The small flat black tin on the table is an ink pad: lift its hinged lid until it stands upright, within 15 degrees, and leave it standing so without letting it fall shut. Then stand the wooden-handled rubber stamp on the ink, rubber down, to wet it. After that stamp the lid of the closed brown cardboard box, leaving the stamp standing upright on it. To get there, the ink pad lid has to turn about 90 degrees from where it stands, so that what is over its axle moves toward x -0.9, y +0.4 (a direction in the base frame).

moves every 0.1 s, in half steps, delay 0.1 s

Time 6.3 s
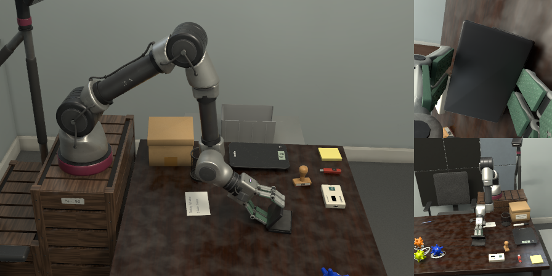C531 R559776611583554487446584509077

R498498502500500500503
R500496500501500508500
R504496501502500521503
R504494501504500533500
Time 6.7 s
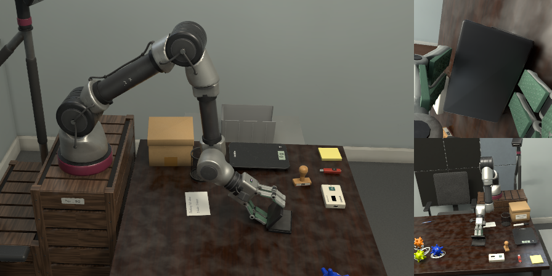C531 R559776611580558488443581509082

R504496501506500544500
R500496500507500550500
R496496499509500552500
R485486503509500550500
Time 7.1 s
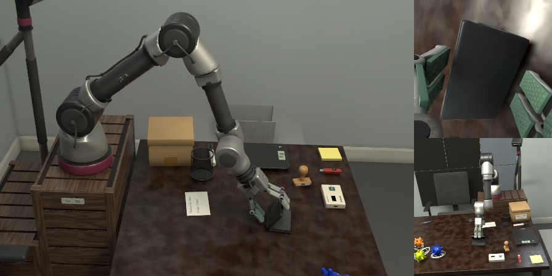C531 R560776611558581491420558512083

R471476505508500548500
R460468509506500546500
R454466508506500544500
R458470507505500540500
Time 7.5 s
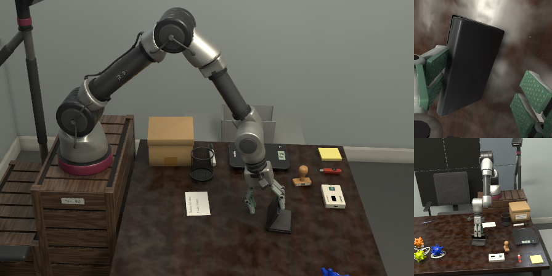C531 R553772612526596496405526515083

R466476506506500536500
R475482506505500527500
R483488503503500519500
R492494501500500510500
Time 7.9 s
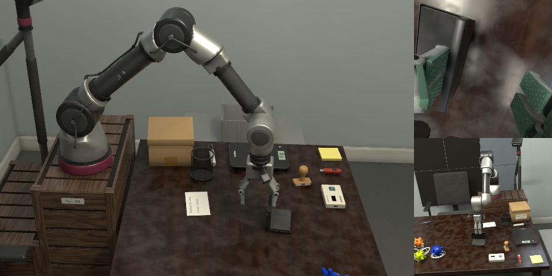C531 R547767613503600500401503515083

hold
R500496502
hold
hold
hold
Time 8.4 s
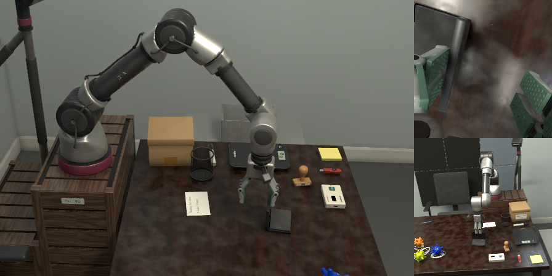C531 R547767613500600500401500515083

hold
R496496501
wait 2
R500492502
R500474502
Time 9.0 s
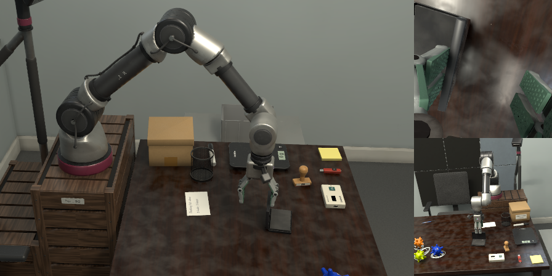C531 R546767613500600500401500515083

R505454505
R526442527
R549442556
R569466581500496500500
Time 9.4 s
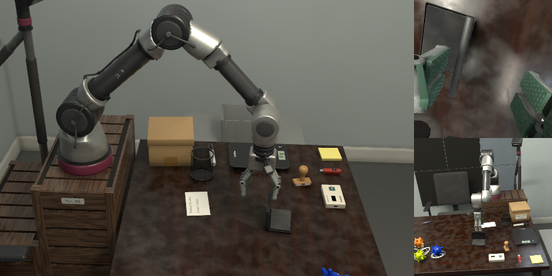C531 R549759615501600500401501515083

R580490598500492500491
R585500605500486500500
R584500607502482500482
R585502605502478500500
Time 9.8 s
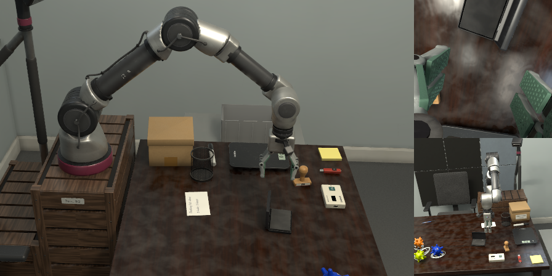C531 R566755635500600499400500510083

R583504602500478498500
R575508593500478498500
R563512578502480498500
R547512555502484498500
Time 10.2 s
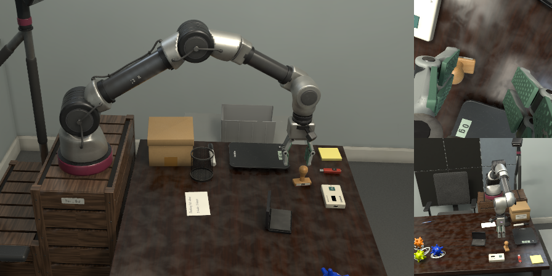C531 R583756656499600499400499494065

R528510536500488498500
R513504517
hold
hold
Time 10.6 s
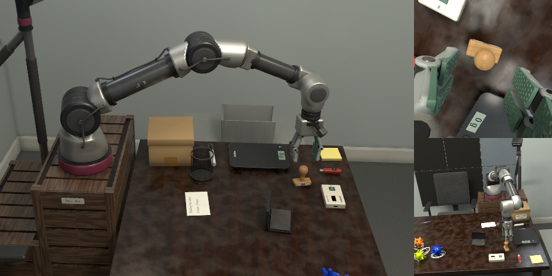C531 R591758665500600500401500485065

hold
hold
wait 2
R496496497
hold
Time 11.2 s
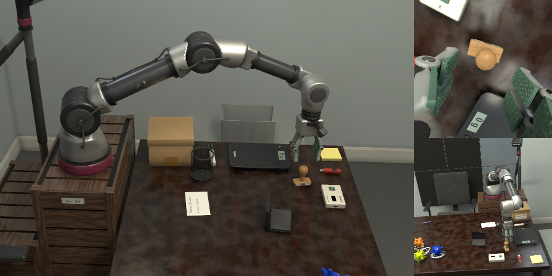C531 R591758665500600500401500485065

hold
hold
R499514496500500500495
R497532491500502500491
R497548491
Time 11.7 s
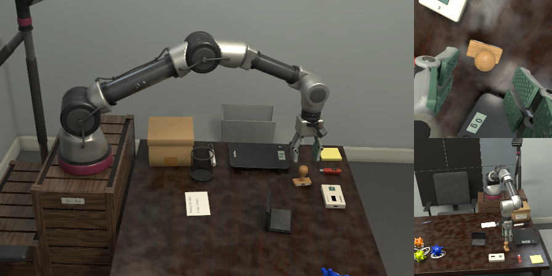C531 R591760665500600500401500485065

R497552493500502500500
R497546495
R498530500500502498465
R498514502
